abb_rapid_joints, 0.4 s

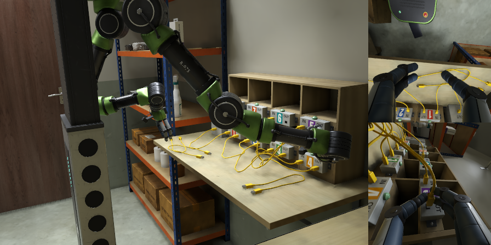R joints 34 32 45 61 -85 -114, 652 -332 1060, 42 89 18, -24 -8 97, 3, tips 0 -11 143, 12 9 146, -12 11 147. L joints -29 -34 136 -43 -107 -67, 281 211 983, 25 -1 -97, 0 100 -1, 46, tips 0 32 146, 12 -31 147, -12 -31 146. Torso joints 755. Base. Camera -247 -1193 1402, 40 89 -23, 91 -42 -5
T_ROB_R: MoveAbsJ [34.5,32.2,45.4,61.4,-85.5,-113.7], vmax, fine, tool0;
T_ROB_R: g_MoveTo 3.5;
T_ROB_R: Set_thumb [0.0,-10.6,143.5];
T_ROB_R: Set_index [11.5,8.7,145.8];
T_ROB_R: Set_middle [-11.5,11.3,146.8];
T_ROB_L: MoveAbsJ [-28.8,-34.2,136.3,-43.0,-106.9,-67.0], vmax, fine, tool0;
T_ROB_L: g_MoveTo 45.9;
T_ROB_L: Set_thumb [0.0,32.1,145.5];
T_ROB_L: Set_index [11.5,-31.0,146.7];
T_ROB_L: Set_middle [-11.5,-31.0,146.3];
Set_torso [754.6];
Set_base [0.0,0.0,0.0];

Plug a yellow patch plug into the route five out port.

T_ROB_R: MoveAbsJ [33.9,34.0,42.3,61.6,-83.8,-114.7], vmax, fine, tool0;
T_ROB_R: g_MoveTo 0.0;
T_ROB_R: Set_thumb [0.0,9.4,133.5];
T_ROB_R: Set_index [11.5,-6.5,138.7];
T_ROB_R: Set_middle [-11.5,-7.7,137.7];
T_ROB_L: MoveAbsJ [-28.6,-34.1,136.2,-42.9,-106.8,-67.2], vmax, fine, tool0;
T_ROB_L: g_MoveTo 46.2;
T_ROB_L: Set_index [11.5,-31.3,146.4];
T_ROB_L: Set_middle [-11.5,-31.6,146.6];
Set_base [0.0,-0.2,0.0];
